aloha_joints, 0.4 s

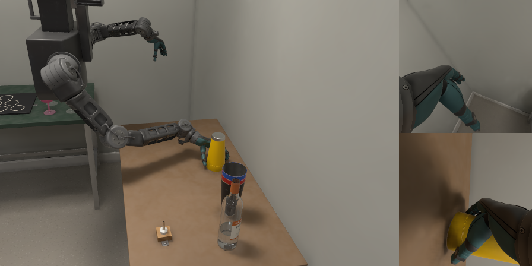R joints 31 6 -39 63 -37 -57 10, 687 -197 26, 31 -75 -58, 92 38 0, 96, tips 15 -12 123, 21 104 125, 4 107 125, -13 106 121. L joints -10 81 22 132 51 -99 90, 439 451 335, 13 -4 -99, -55 -84 -4, 96, tips 15 12 123, 21 -106 124, 4 -106 125, -13 -107 122. Torso joints 402. Base. Camera 387 -1527 956, 14 86 -50, 99 -13 6
[-0.178, 1.414, 0.391, 2.296, 0.892, -1.731, 1.568, 1.00, 0.015, 0.012, 0.123, 0.021, -0.106, 0.124, 0.004, -0.106, 0.125, -0.013, -0.107, 0.122, 0.540, 0.105, -0.675, 1.096, -0.646, -0.999, 0.177, 1.00, 0.015, -0.012, 0.123, 0.021, 0.104, 0.125, 0.004, 0.107, 0.125, -0.013, 0.106, 0.121, 0.402, 0.000, 0.000, 0.000]

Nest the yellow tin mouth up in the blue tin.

[-0.178, 1.413, 0.392, 2.296, 0.892, -1.731, 1.568, 1.00, 0.015, 0.012, 0.123, 0.021, -0.106, 0.124, 0.004, -0.106, 0.125, -0.013, -0.107, 0.122, 0.540, 0.105, -0.675, 1.096, -0.646, -1.000, 0.177, 0.90, 0.015, -0.004, 0.124, 0.021, 0.104, 0.125, 0.004, 0.098, 0.125, -0.013, 0.097, 0.121, 0.402, 0.000, 0.000, 0.000]
